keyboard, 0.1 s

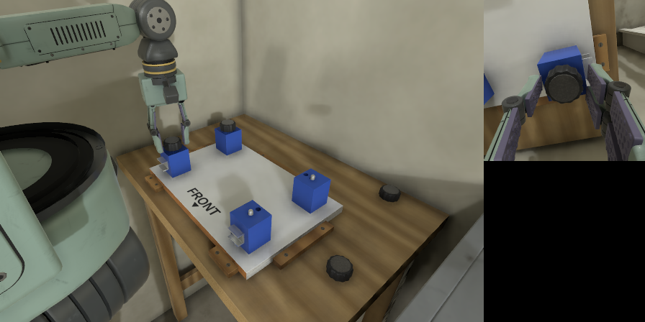R -164 308 575, 0 100 0, -91 0 -42, 49. Base. Camera 410, -1 54 84, 100 2 0

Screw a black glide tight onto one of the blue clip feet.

> q13
